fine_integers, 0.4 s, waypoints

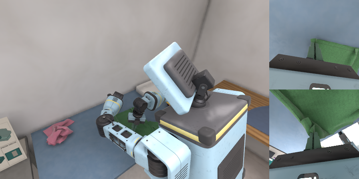R 380 119 135, 0 23 -97, -54 -82 -20, 2. L 663 128 82, 35 9 -93, -8 -99 -13, 2. Base. Camera -112 508 911, 64 -51 -57, -61 -79 2
38018,11905,13461,-27959,8239,917,226,66299,12767,8166,-29777,1569,-5253,243,0,0,0

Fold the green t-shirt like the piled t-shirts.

37979,10979,13154,-27650,8395,860,0,66225,12150,7954,-29533,1743,-5333,473,-10,14,0
